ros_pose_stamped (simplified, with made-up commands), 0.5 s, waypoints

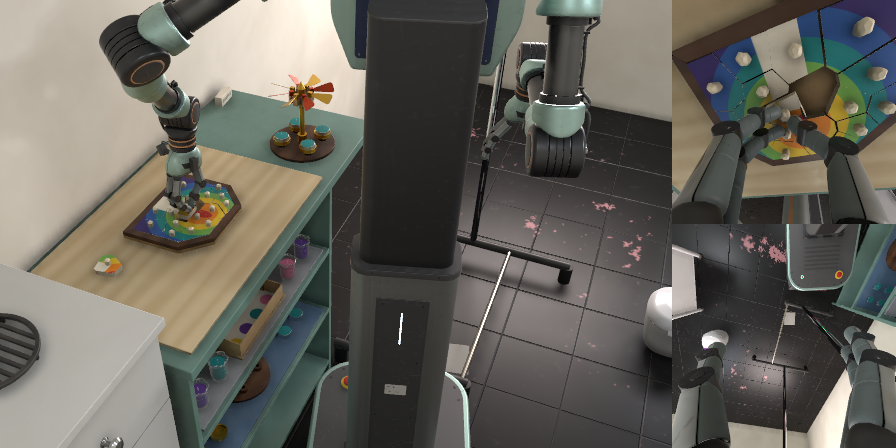R 258 -242 969, 0 0 -100, 0 100 0, 126, tips 0 -75 146, 12 74 147, -12 74 147. L 129 505 859, -10 2 -99, 80 -59 -9, 3, tips 0 11 146, 12 -11 148, -12 -7 146. Base. Camera -1249 35 1955, 77 7 -63, 10 -100 1
right_pose: {position: {x: 0.2580, y: -0.2417, z: 0.9688}, orientation: {x: 0.000, y: -1.000, z: 0.000, w: 0.001}}
right_gripper: {position: 0.1261}
right_thumb: {thumb_x: 0.0000, thumb_y: -0.0749, thumb_z: 0.1456}
right_index: {index_x: 0.0115, index_y: 0.0736, index_z: 0.1467}
right_middle: {middle_x: -0.0115, middle_y: 0.0736, middle_z: 0.1467}
left_pose: {position: {x: 0.1289, y: 0.5050, z: 0.8591}, orientation: {x: -0.890, y: -0.453, z: 0.039, w: 0.032}}
left_gripper: {position: 0.0033}
left_thumb: {thumb_x: 0.0000, thumb_y: 0.0115, thumb_z: 0.1457}
left_index: {index_x: 0.0115, index_y: -0.0112, index_z: 0.1478}
left_middle: {middle_x: -0.0115, middle_y: -0.0066, middle_z: 0.1460}
base: {forward: 0.0000, left: 0.0000, turn_left: 0.000}

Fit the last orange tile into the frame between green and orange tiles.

left_pose: {position: {x: 0.1204, y: 0.5066, z: 0.8485}, orientation: {x: -0.892, y: -0.449, z: 0.040, w: 0.031}}
left_gripper: {position: 0.0000}
left_thumb: {thumb_x: 0.0000, thumb_y: 0.0076, thumb_z: 0.1442}
left_index: {index_x: 0.0115, index_y: -0.0055, index_z: 0.1459}
left_middle: {middle_x: -0.0115, middle_y: -0.0066, middle_z: 0.1459}
base: {forward: 0.0001, left: 0.0000, turn_left: 0.000}
